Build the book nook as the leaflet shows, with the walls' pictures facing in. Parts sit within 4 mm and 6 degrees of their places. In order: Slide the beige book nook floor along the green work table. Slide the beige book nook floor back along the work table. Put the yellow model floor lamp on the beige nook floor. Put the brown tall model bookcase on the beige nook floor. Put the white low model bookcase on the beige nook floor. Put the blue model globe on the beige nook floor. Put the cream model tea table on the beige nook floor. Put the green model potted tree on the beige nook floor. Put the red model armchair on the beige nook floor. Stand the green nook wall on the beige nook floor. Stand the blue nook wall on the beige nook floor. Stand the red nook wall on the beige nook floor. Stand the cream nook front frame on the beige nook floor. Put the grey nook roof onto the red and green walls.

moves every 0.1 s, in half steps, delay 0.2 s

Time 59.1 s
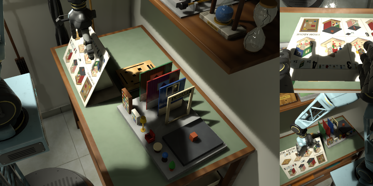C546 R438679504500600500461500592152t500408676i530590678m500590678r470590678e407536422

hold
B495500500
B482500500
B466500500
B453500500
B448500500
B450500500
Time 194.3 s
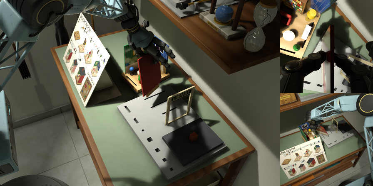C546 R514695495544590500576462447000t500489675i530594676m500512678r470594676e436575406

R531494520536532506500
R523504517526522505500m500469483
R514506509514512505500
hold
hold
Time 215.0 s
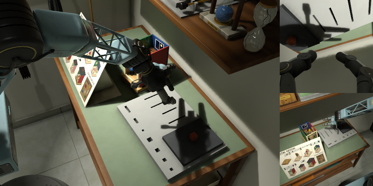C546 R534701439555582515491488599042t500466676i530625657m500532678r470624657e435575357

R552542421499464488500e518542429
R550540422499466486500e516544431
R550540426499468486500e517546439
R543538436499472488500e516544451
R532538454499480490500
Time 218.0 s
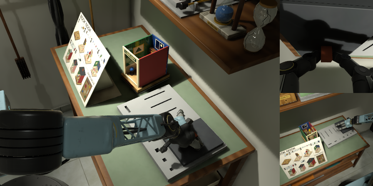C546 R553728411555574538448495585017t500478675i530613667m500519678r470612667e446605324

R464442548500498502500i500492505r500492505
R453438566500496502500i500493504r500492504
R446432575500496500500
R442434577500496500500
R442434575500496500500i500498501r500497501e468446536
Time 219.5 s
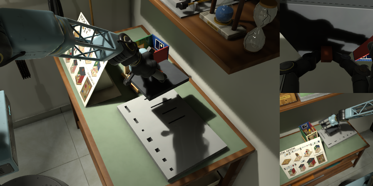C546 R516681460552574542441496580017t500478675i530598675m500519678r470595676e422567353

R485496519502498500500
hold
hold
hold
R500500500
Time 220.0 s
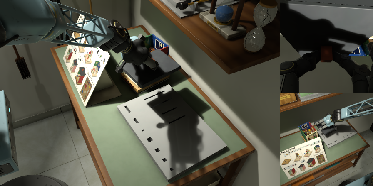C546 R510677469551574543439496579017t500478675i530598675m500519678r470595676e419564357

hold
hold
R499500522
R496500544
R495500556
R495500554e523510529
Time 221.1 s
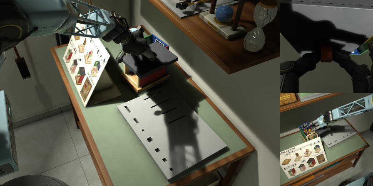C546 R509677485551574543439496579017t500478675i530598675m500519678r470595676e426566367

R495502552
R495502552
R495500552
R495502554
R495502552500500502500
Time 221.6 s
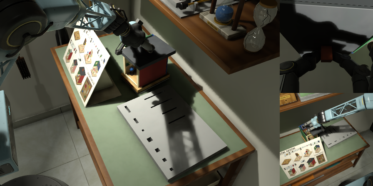C546 R507678499551574543439496579017t500478675i530598675m500519678r470595676e432570375

R493504552e524520531
R495506550e524522531
R496510546
R496512538
R497514522
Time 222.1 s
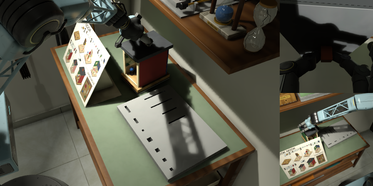C546 R507679513551575543439495579017t500478675i530598675m500519678r470595676e438574384

R500514506
R500512500
R500512498
R500514500
R500514498
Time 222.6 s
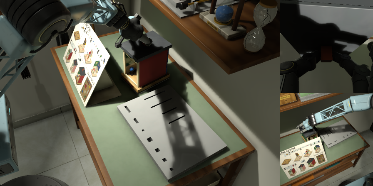C546 R506683517551575543439495579017t500478675i530598675m500519678r470595676e440577389

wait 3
R500502500t500514495i500499500m500476490
Rt500505498m500491497
R500500500t500499500i500501500m500500501
Ri500501500m500501500
Rt500499500
Rm500500499
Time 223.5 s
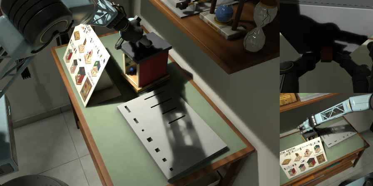C546 R506685517551574543439495579021t500476675i530598675m500521679r470595676e441577390

Rt500497500m500502500
R500496500t500493500i500509495m500508499r500510495
R500476500t500488500i500515491m500512499r500519489e497496490
R498452500i500519487r500520488
R494432494t500494500i500517488m500506500r500518488
R485424487i500512490r500511492
R467434472i500507494r500508494e456462464
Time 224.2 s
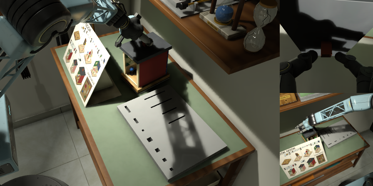C546 R506680517551575543439495579041t500466676i530611668m500531678r470611667e440576388

R450452459i500503497
R444474451i500503497r500503497
R446488455r500501499
R467496472
Ri500503497
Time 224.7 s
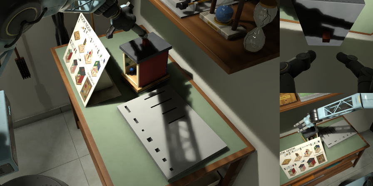C546 R497666509551574544439495579045t500464676i530620661m500533678r470624658e426565380

Ri500503497
Ri500506494
hold
hold
hold
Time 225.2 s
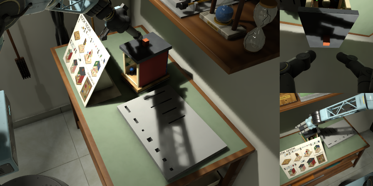C546 R493666505551574543439495579045t500464676i530617663m500533678r470625657e421562378

hold
hold
hold
hold
hold
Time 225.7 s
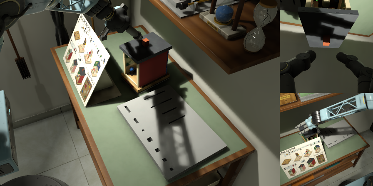C546 R493666505551575543439495579045t500464676i530619662m500533678r470625657e421562378

hold
hold
hold
hold
hold
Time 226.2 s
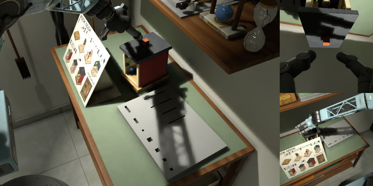C546 R493666505551575543439495579045t500464676i530619662m500533678r470625657e421562378

done
